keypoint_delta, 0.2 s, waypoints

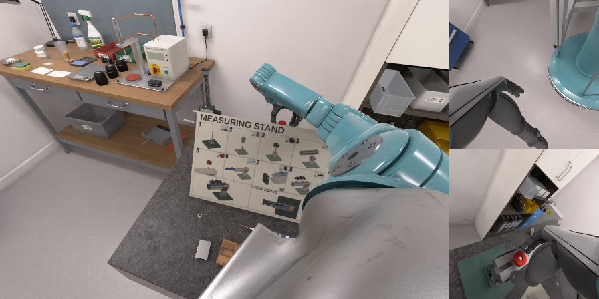R 224 475 615, 0 100 0, 100 0 9, 52, tips 14 15 124, 21 82 125, 4 82 125. L -197 896 -340, 35 88 -32, 66 -47 -59, 96, tips 15 12 123, 21 -106 124, 4 -106 125. Base. Head -48 45. Camera 1477, 0 71 71, 100 0 0

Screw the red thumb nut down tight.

R501500502504499502495500501t512501500i500500500m500500500 L500500500 B500500500 E499501
